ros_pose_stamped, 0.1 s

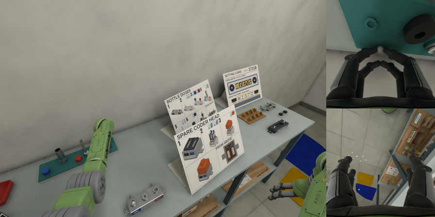R 402 -467 969, 0 0 -100, 57 82 0, 126, tips 18 -74 147, 18 74 147, -18 74 147, -18 -74 147. L 748 424 891, 41 39 -82, -69 73 0, 11, tips 18 12 146, 18 -14 146, -18 -6 144, -18 6 144. Base. Head 4 36. Camera 121 5 1605, 81 6 -59, 7 -100 0
right_pose: {position: {x: 0.4023, y: -0.4671, z: 0.9691}, orientation: {x: -0.300, y: -0.954, z: -0.001, w: 0.001}}
right_gripper: {position: 0.1261}
right_thumb: {thumb_x: 0.0184, thumb_y: -0.0739, thumb_z: 0.1467}
right_index: {index_x: 0.0184, index_y: 0.0737, index_z: 0.1467}
right_middle: {middle_x: -0.0184, middle_y: 0.0737, middle_z: 0.1467}
right_ring: {ring_x: -0.0184, ring_y: -0.0737, ring_z: 0.1467}
left_pose: {position: {x: 0.7476, y: 0.4239, z: 0.8910}, orientation: {x: -0.353, y: 0.887, z: 0.110, w: 0.278}}
left_gripper: {position: 0.0107}
left_thumb: {thumb_x: 0.0183, thumb_y: 0.0123, thumb_z: 0.1463}
left_index: {index_x: 0.0184, index_y: -0.0144, index_z: 0.1464}
left_middle: {middle_x: -0.0184, middle_y: -0.0062, middle_z: 0.1444}
left_ring: {ring_x: -0.0184, ring_y: 0.0060, ring_z: 0.1443}
base: {forward: 0.0000, left: 0.0000, turn_left: 0.000}
head: {pan: 0.069, tilt: 0.629}

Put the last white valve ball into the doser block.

right_pose: {position: {x: 0.4021, y: -0.4668, z: 0.9693}, orientation: {x: -0.300, y: -0.954, z: -0.001, w: 0.001}}
right_index: {index_x: 0.0184, index_y: 0.0736, index_z: 0.1467}
right_middle: {middle_x: -0.0184, middle_y: 0.0736, middle_z: 0.1467}
right_ring: {ring_x: -0.0184, ring_y: -0.0736, ring_z: 0.1467}
left_pose: {position: {x: 0.7470, y: 0.4246, z: 0.8900}, orientation: {x: -0.352, y: 0.887, z: 0.111, w: 0.277}}
left_gripper: {position: 0.0000}
left_thumb: {thumb_x: 0.0183, thumb_y: 0.0035, thumb_z: 0.1435}
left_index: {index_x: 0.0184, index_y: -0.0004, index_z: 0.1414}
left_middle: {middle_x: -0.0184, middle_y: 0.0015, middle_z: 0.1414}
left_ring: {ring_x: -0.0184, ring_y: -0.0019, ring_z: 0.1413}
base: {forward: 0.0001, left: -0.0001, turn_left: 0.000}
